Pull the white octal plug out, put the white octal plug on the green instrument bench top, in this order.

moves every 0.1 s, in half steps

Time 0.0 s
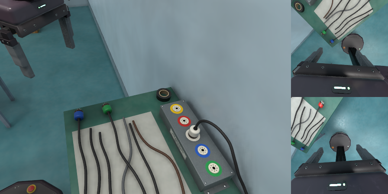C546 R435558249500600500458500409110e376490201 L453562336500600500458500409110e394494385

R496500499 L496498499500500500460
L502504499499500498460
L513510500498498493460
R498498499 L532524499498496487500
L552538499495496480500
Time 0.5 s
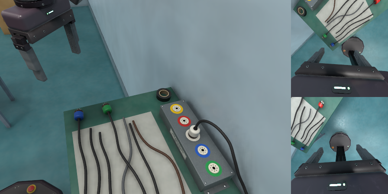C546 R435558249500600500458500409110e376490202 L458566336507600498460501409091e396497388

L570552497491494472460
L582560497489494468472
L588562497489492466500
L590562497490492464500
L590562497490492464500e536544521
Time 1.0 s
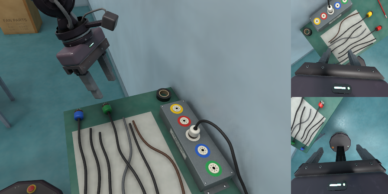C546 R435558249500600500458500409110e376490202 L483583335537593490466503406056e406509396

L590562497490492464500e537544517
L588562499490492464500e539548516
L590562499490492462500e542554514
L590560499490492462500e542562512
L588560499490492464500e540570512
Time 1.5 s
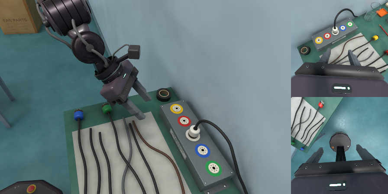C546 R435558249500600500458500409110e376490201 L508601335566574485475503403056e417523400

L588560499490492464500e541576508
L588560499490492464500e538590507
L581556501489494466500e532606505
L570546502490494470500
L551532503495494476500
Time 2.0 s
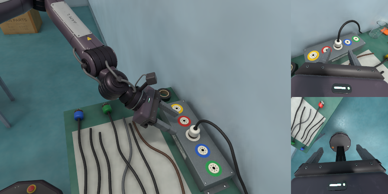C546 R435558249500600500458500409110e376490201 L531616335585551485482500402056e425548402

L530524503496496484500
L515510500498498491500
L504500499
hold
hold
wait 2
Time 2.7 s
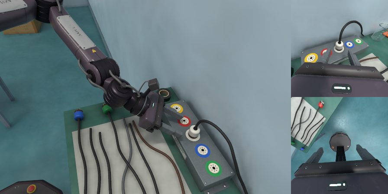C546 R435558249500600500458500409110e376490201 L534619335588546485483500401056e426557401

hold
L494496500
hold
L496496499
hold
hold
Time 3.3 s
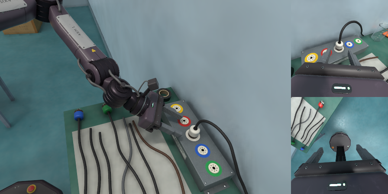C546 R435558249500600500458500409110e376490201 L534618335588546485483500401056e426556401

L504500499
L515504498
L531508494
L542512493501500498488
L542516493
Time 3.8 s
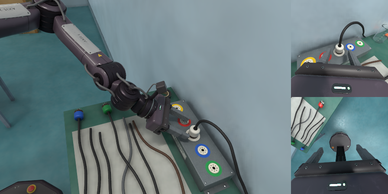C546 R435558249500600500458500409110e376490201 L541621334588545485484500401056e428566399

L538516492
L527512493
L514506496498502499500
L502500499
hold
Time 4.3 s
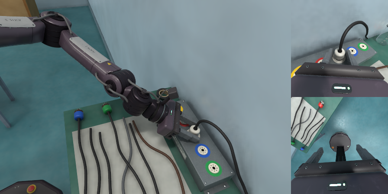C546 R435558249500600500458500409110e376490201 L548624333588545484483500401044e430575395

hold
L498498499500500500460
L499498498500500500460
L497496497500500500460
L496496499
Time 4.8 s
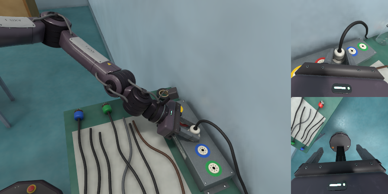C546 R435558249500600500458500409110e376490201 L548624333588545485483500401031e430575395

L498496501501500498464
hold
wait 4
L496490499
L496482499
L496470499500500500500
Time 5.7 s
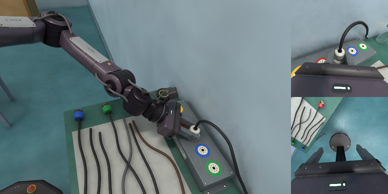C546 R435558249500600500458500409110e376490201 L548624333588545485483500402030e430574395

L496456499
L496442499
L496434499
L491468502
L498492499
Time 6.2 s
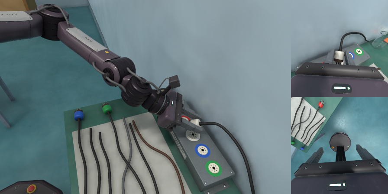C546 R433557249500600500458500409110e375490201 L547613333588545484483500401033e429570397

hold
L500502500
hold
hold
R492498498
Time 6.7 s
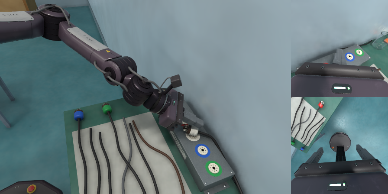C546 R435558249500600500458500409110e376490201 L548613333588545484483500401000e430570397

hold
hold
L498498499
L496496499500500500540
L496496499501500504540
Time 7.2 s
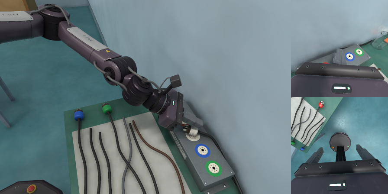C546 R435558249500600500458500409110e376490201 L548613333588545484483500401000e430570397

L494500500504502509540
L493502502505504518540
L491504504507504527540
L491502504507504531540
L487506502508504536535
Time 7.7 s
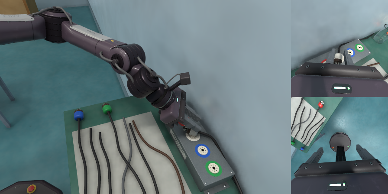C546 R435558249500600500458500409110e376490201 L546614334577562485480501402035e433572394

L486504504508506536500
L486504504508506536500
L484504504508506538500
L485504502508506538500
L487506500509504532500e552484444
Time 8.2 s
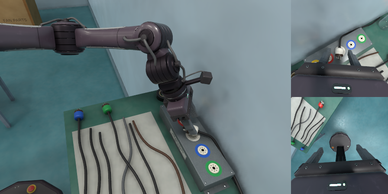C546 R435558249500600500458500409110e376490201 L544616335550585486474500403055e446574380

L492512500507504525500e542474456
L498518501506502516500e528480469
L502524499504500509500e519486477
L507528498
L509526496500500500488
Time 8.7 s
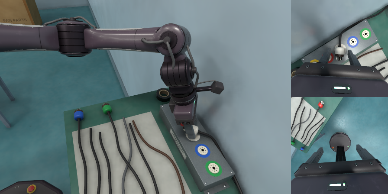C546 R435558249500600500458500409110e376490201 L544622335537592489472500404055e452570373

L505520497
L501510498
L499504498
L498500499
hold
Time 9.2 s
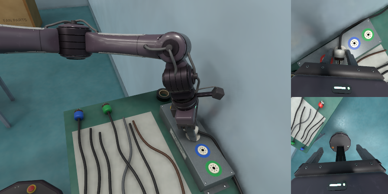C546 R435558249500600500458500409110e375490201 L546626335538592489472500404043e453571372

L496496499500500500460
L496496499500500500460
L496498499500500500469
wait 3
L496492499
L496484499
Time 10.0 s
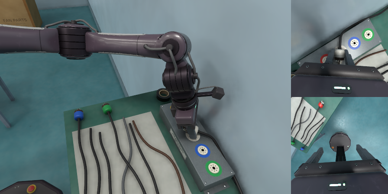C546 R435558249500600500458500409110e376490201 L546625335537592489472500404030e453571372

L496474501
L491466504501502498500
L478466512501506498500e492486521
L465472521498508499500e480478540
L446484534498512499500e461470563
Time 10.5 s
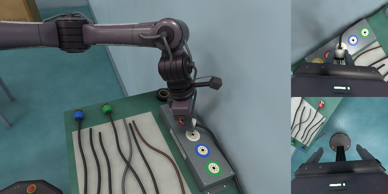C546 R435558249500600500458500409110e375490201 L542618337538592487468500405030e450567378

L431494542499518498500e445472575
L421502548497520497500e431468580
L419502549497520497500
L418502551497520497500
L419502549497522497500
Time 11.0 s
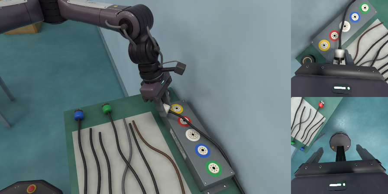C546 R435558249500600500458500409110e375490201 L521619351537590479452500412030e430554399

L419502549499522498500
L419502549499522498500
L419504549497520497500
L419506549497520497500
L429512544497518497500
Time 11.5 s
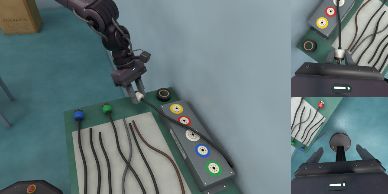C546 R435558249500600500458500409110e376490201 L499621364535589470436500424030e408530406

L444522534499514498500
L462536522501510498500
L477546514
L488548505500502500500
L496544501
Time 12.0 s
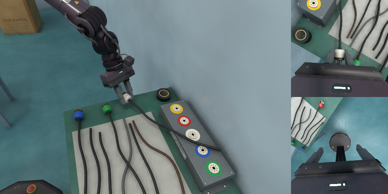C546 R435558249500600500458500409110e376491201 L491631370533588467430500429030e404528406

L498532501
L496518499
hold
hold
hold
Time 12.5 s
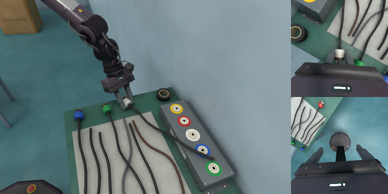C546 R435558249500600500458500409110e376491201 L490636370533588467430500429030e406530406

L498498499
hold
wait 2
L498500499
L498506499
L496508499
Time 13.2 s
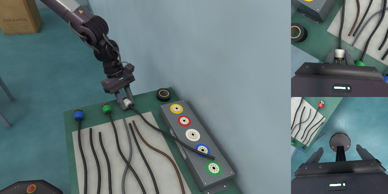C546 R435558249500600500458500409110e376491201 L491638370533588467430500429030e407530406

L496508499
L496506499
L498506499
L498508499
L498508499
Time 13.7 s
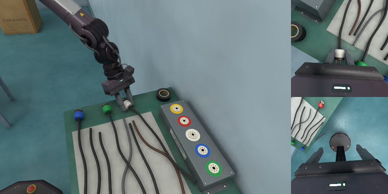C546 R434558249500600500458500409110e376490201 L491639370534588467430500429030e408531406

L496498499
hold
hold
hold
hold
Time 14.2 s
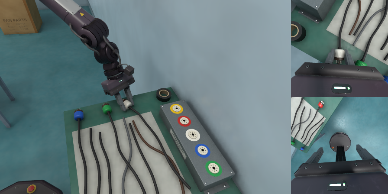C546 R435558249500600500458500409110e376491201 L491639370534588467430500429030e408531406

hold
L496498499500500500525
hold
hold
L499498498
hold
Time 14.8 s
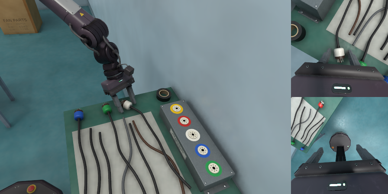C546 R435558249500600500458500409110e376491201 L490639370533588467430500429055e408531406

hold
L498494499
L498484499
L498468499
L496450499
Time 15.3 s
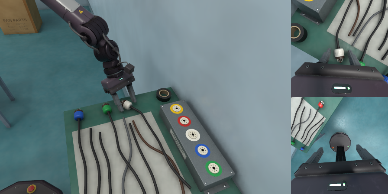C546 R435558249500600500458500409110e376491201 L491636370534588467430500429055e406529406

L492436498501500496500
L488424497503500490500
L485420494506500487500
L481424492507500483500
L481436492506500481500
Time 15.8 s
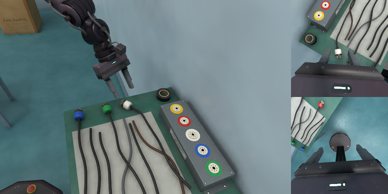C546 R435558249500600500458500409110e376490201 L488617369542586471430510429055e393520404

L485456494504500487500
L490476497502500492500
L497490497
hold
hold
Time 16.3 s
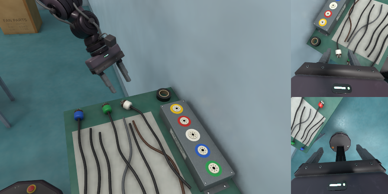C546 R435558249500600500458500409110e376491202 L486610368548583472431516429055e386517403

L496498499
hold
hold
hold
hold
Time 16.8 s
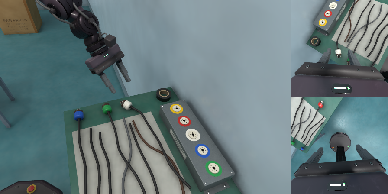C546 R435558249500600500458500409110e376491201 L486610368548583472431516429055e386517403

hold
hold
hold
hold
hold
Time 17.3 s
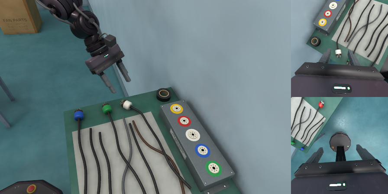C546 R435558249500600500458500409110e376491201 L486610368548583472431516429055e386517403

done
